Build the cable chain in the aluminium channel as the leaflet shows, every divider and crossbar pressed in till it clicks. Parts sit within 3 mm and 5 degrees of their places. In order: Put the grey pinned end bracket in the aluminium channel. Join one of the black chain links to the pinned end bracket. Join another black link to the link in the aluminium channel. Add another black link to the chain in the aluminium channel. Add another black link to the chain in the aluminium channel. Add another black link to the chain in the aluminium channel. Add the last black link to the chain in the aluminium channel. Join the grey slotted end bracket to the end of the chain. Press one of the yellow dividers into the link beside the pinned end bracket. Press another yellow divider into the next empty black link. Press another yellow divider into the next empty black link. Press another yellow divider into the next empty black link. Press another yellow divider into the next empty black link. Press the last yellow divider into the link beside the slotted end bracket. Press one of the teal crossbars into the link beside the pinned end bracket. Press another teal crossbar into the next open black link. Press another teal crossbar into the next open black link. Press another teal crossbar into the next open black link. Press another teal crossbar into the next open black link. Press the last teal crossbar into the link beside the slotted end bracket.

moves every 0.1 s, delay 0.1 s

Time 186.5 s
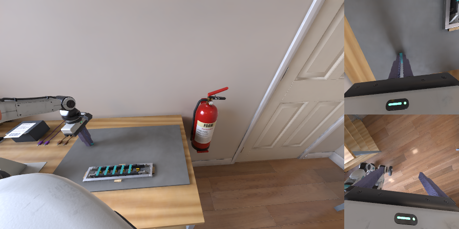C537 R616570236500600500585500448128e615514161 L385637360500600500501500400009e378540291 E531537

L501483499500501500500
L506478497500504500500
L513477493501508500500
L526482487503515499500e491497481
L538489482504521499500
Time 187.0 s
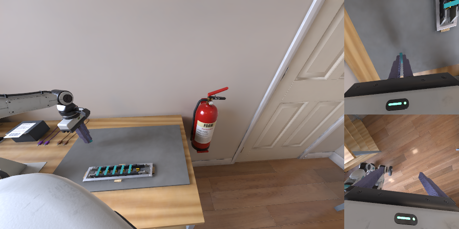C537 R616570236500600500585500448128e615514161 L388628358500600501494501400009e376537287 E531537

L548495477504527499500
L555499473504531498500
L558500472505532496500
L558500472505533495500
L558500471504533495500e499503498
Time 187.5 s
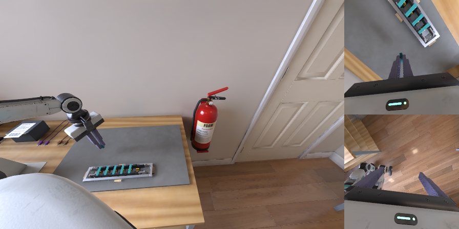C537 R616571236500600500585500448128e615514162 L414625346505599510446511417009e372535279 E531537

L559500471503532495500
L560499471503532494500
L558500470502532494500
L552502472501529494500
L544505476500525495500
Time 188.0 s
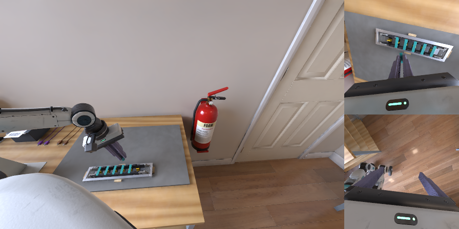C537 R616570236500600500585500448128e615514162 L447625329520598509409522465009e374537283 E531537

L532509483500518496500
L519511490500510497500
L508508495500504499500
L502503499
L500500500500500500500
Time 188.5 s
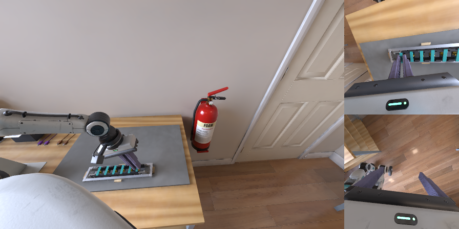C537 R616570236500600500585500448128e615514161 L462629321527596502404528493009e378540292 E531537

hold
hold
L499500501
L499501501
L499504501
L499506500
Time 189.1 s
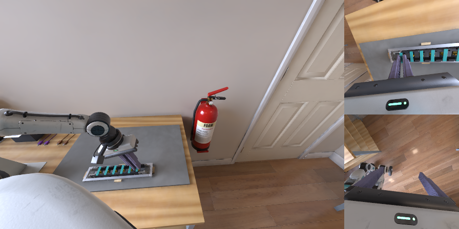C537 R616570236500600500585500448128e615514161 L462630321527596502404528493009e378540292 E531537

L499505500
L498502500500500501500
L498501499499500508500
L499501499499500515500
L499502500499500518500
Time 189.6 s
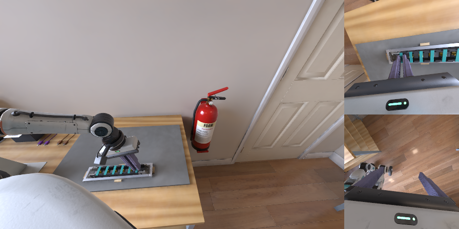C537 R616570236500600500585500448128e615514162 L461631321520598501402520493009e379541294 E531537

L499502501499500517500
L500501501499500511500
L500502500
L500503500
hold
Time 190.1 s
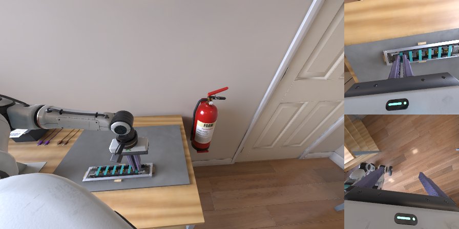C537 R616570236500600500585500448128e615514161 L461632321500600500400500493009e389546307 E531537

L500503500
hold
hold
L500506500
L500508500
L500508500
L500508500
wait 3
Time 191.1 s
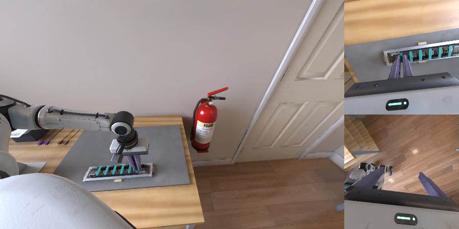C537 R616571236500600500585500448128e615514162 L461632322500600500400500493009e390547308 E531537

L500505500
L500502500
L500501500
hold
L501500500
hold
L502500500
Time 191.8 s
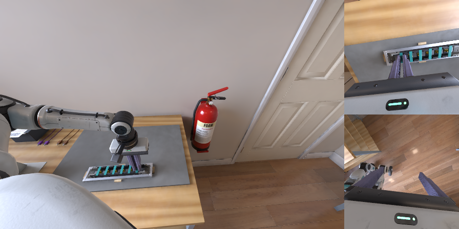C537 R616570236500600500585500448128e615514161 L461632321500600500400500493009e390547307 E531537

L502500500500500500510
L501500500500500500509
hold
hold
L500499500
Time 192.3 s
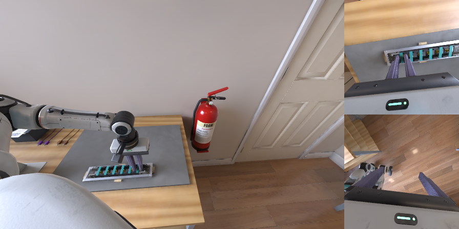C537 R616570236500600500585500448128e615514161 L462632321500600500400500493018e390547308 E531537

L500491500
L500482500500500500540
L495477497500500500540
L489476494500500500540
L479475488500500500540
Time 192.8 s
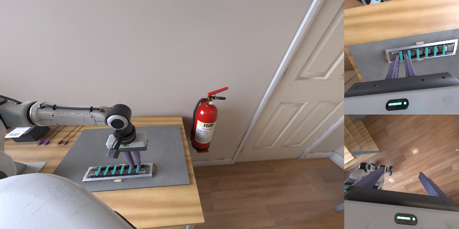C537 R616570236500600500585500448128e615514161 L461625321500600500400500493018e388545306 E531537

L470476483500500500540
L466476480
L467477481e476492455
L478486488
L490496495
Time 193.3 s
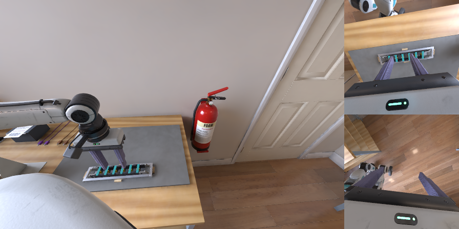C537 R616570236500600500585500448128e615514162 L444610312501600501400501493068e375538286 E531537

L497500499
hold
hold
hold
hold
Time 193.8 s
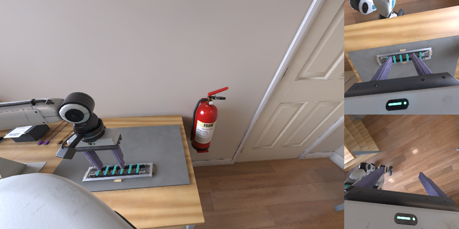C537 R616570236500600500585500448128e615514161 L443610311500600500400500493070e373538282 E531537

hold
hold
hold
hold
hold
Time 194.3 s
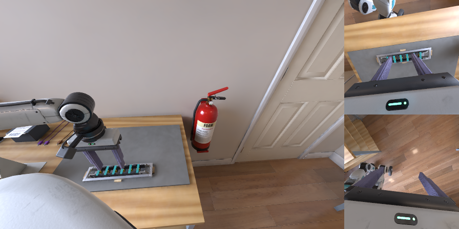C537 R616570236500600500585500448128e615514161 L443610311500600500400500493070e374538282 E531537

done
